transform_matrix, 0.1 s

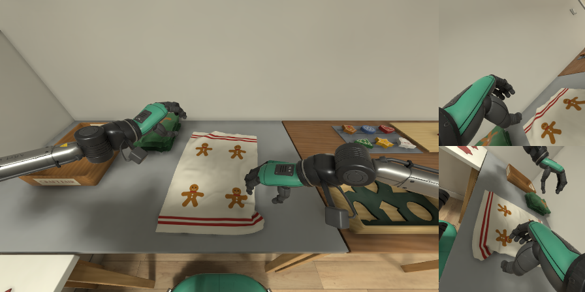R 350 -124 90, 3 6 -100, 42 90 7, 55, tips 15 12 124, 21 82 125, 4 82 125, -13 83 122, -28 84 110. L 540 132 198, 57 -40 -72, -61 38 -69, 45, tips 14 -17 125, 21 -77 125, 4 -77 125, -13 -77 122, -28 -79 109. Base. Head 0 36. Camera 150 0 481, 71 0 -70, 0 -100 0
right matrix: -0.907 0.420 0.033 0.350 0.422 0.905 0.057 -0.124 -0.005 0.066 -0.998 0.090; gripper: 0.055; thumb: 0.015 0.012 0.124; index: 0.021 0.082 0.125; middle: 0.004 0.082 0.125; ring: -0.013 0.083 0.122; little: -0.028 0.084 0.110
left matrix: -0.551 -0.614 0.565 0.540 -0.833 0.377 -0.404 0.132 0.035 -0.694 -0.719 0.198; gripper: 0.045; thumb: 0.014 -0.017 0.125; index: 0.021 -0.077 0.125; middle: 0.004 -0.077 0.125; ring: -0.013 -0.077 0.122; little: -0.028 -0.079 0.109
base: 0.000 0.000 0.000
head: -0.001 0.630

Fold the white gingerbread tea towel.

right matrix: -0.907 0.421 0.032 0.350 0.422 0.905 0.058 -0.125 -0.005 0.066 -0.998 0.090; little: -0.028 0.084 0.109
left matrix: -0.334 -0.768 0.546 0.565 -0.939 0.222 -0.262 0.145 0.080 -0.601 -0.796 0.170; thumb: 0.015 -0.016 0.125
